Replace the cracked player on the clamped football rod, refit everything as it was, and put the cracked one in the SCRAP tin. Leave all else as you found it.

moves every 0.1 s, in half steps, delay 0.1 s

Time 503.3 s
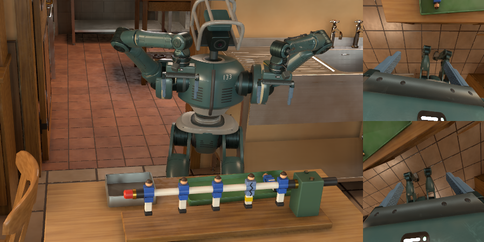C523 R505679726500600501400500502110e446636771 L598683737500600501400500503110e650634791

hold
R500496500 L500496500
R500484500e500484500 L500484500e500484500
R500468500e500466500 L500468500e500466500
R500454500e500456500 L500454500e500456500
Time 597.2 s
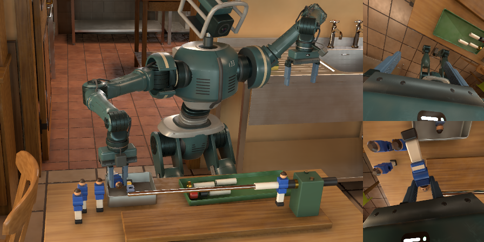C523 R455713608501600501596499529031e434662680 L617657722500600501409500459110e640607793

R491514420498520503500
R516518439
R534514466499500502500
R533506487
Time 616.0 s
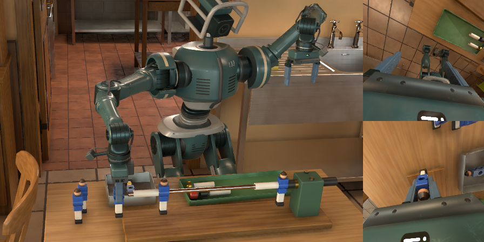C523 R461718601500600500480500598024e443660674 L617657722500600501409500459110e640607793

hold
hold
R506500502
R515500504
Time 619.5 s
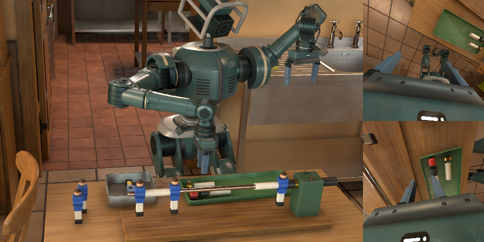C523 R531716651500600500475500597038e460657666 L617657722500600501409500459110e640607793

R569554558
R548562539500498500500
R524560521
R508550509
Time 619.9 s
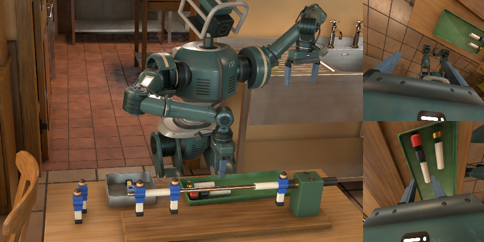C523 R544728662499600500473500596038e471662664 L617657722500600501409500459110e640607793

R500532500
R501514498
hold
R500500500
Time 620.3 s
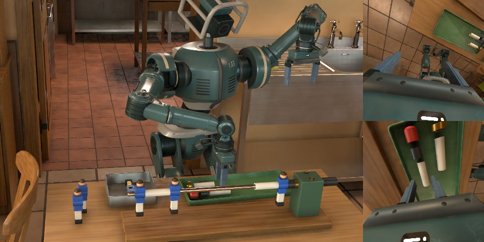C523 R545734662500600500473500596038e471665664 L617657722500600501409500459110e640607793

hold
hold
R500514500
R499530502
R498546503500498500500e500514500
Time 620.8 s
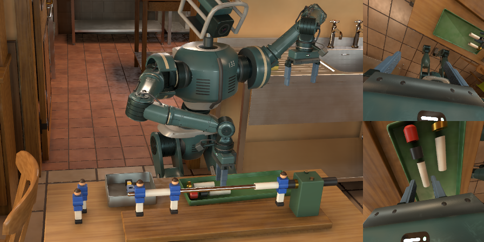C523 R545737663500600500473500596038e471666664 L617657722500600501409500459110e640607793

R499550502
R500538500
R500522500
hold
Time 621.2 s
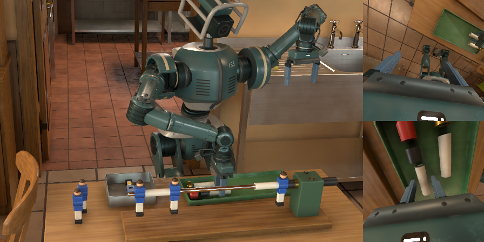C523 R545745663500600500473500596038e472669664 L617657722500600501409500459110e640608793

hold
R500500500500500500462
hold
hold
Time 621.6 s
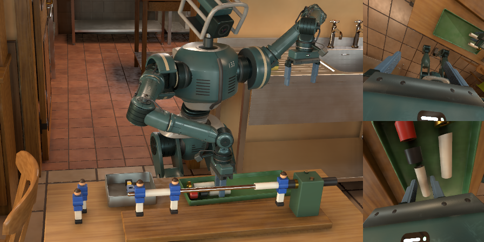C523 R545746663500600500473500596025e472669664 L617657722500600501409500459110e640608793

hold
hold
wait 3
R500484500
R496466499
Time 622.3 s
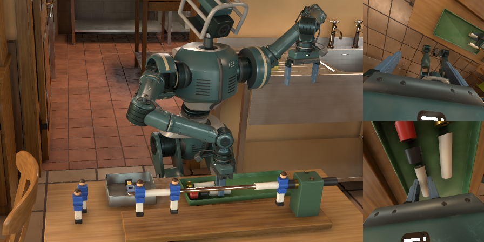C523 R544745663500600500473500596020e472669664 L617657722500600501409500459110e640608793

R483444492
R465434483
R434444467500502500500
R409464455
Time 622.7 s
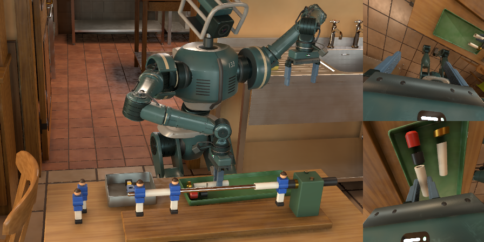C523 R539733660500600500473500596020e463663665 L617657722500600501409500459110e640608793

R393476445500502500500e407486532
R390480443500504500500e413486537
R389482444
R390482446
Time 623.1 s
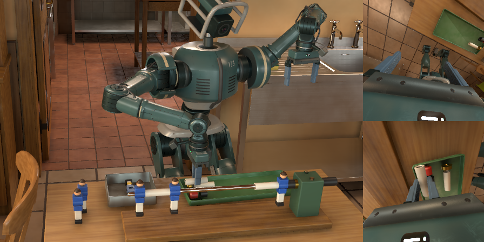C523 R517728649501600500475500597020e444661673 L617657722500600501409500459110e640607793

R390480446499502502500
R389480444
R392482444500504500500
R392482444
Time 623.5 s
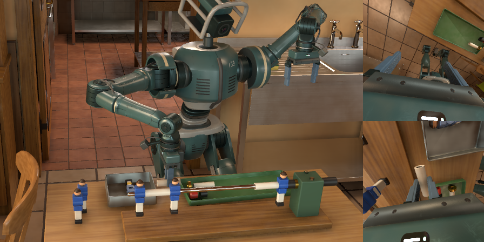C523 R493724637500600500476500597020e431661682 L617657722500600501409500459110e640607793

R390480443500502503500
R389480444500502503500
R392480444499502502500e487494513
R393482442499502502500e496492505
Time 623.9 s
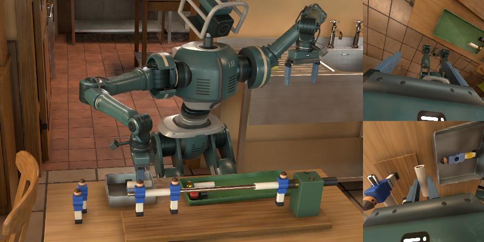C523 R469720625500600501478499598020e426661687 L617657722500600501409500459110e640607793

R406484432499502502500e513492490
R424486421
R459488415499502502500
R494494420
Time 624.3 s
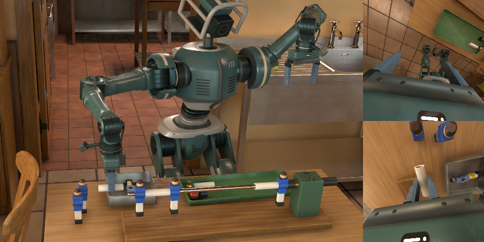C523 R450716609500600501480500598020e433659680 L617657722500600501409500459110e640607793

R523498444499500502500
R537500475
R529500492
R514500498
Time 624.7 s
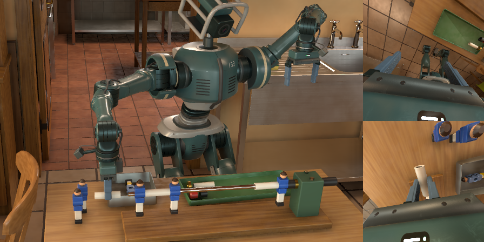C523 R455716600500600500480500598020e443659674 L617657722500600501409500459110e640607793

hold
hold
R502500501
hold
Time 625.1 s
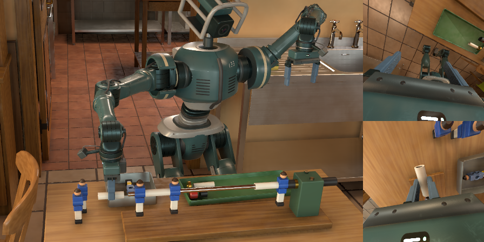C523 R455716600500600500480500598020e443659674 L617657722500600501409500459110e640607793

hold
R507500501
R515500504
R522500504
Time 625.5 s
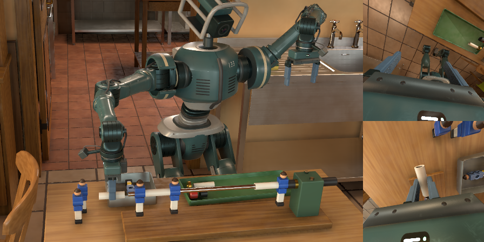C523 R457716600500600500480500598020e443659674 L617657722500600501409500459110e640607793

R524500506
R535500507
R553502510
R563502513
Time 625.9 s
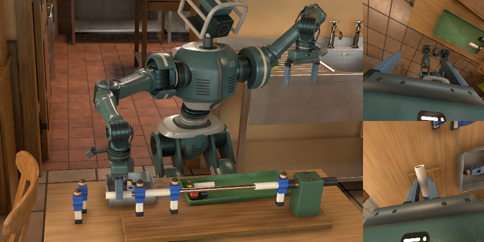C523 R464716602500600500480500598020e443659674 L617657722500600501409500459110e640607793

R565500515
R565502515
R565502515
R554502512
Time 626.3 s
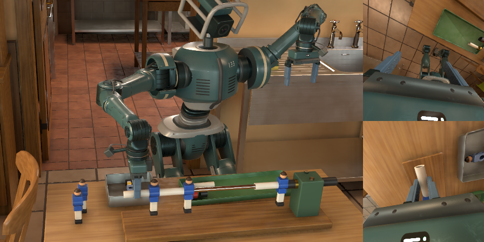C523 R478716604499600500480500598020e446659672 L617657722500600501409500459110e640607793

R538502509501500498516
R519502505
hold
hold
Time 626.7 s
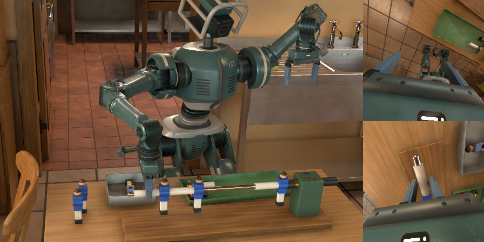C523 R483716606500600500480500598036e447659672 L617657722500600501409500459110e640607793

hold
hold
R499482502
R493466502500500500510
R470460502e484478511
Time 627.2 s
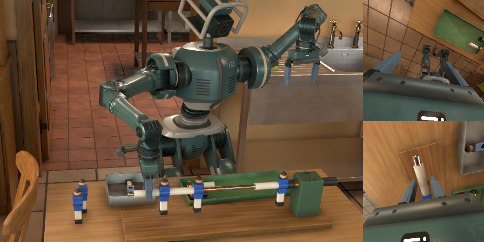C523 R483714606500600500480500598038e447658672 L617657722500600501409500459110e640607793

R440464506
R407474509
R385484512
R375488515
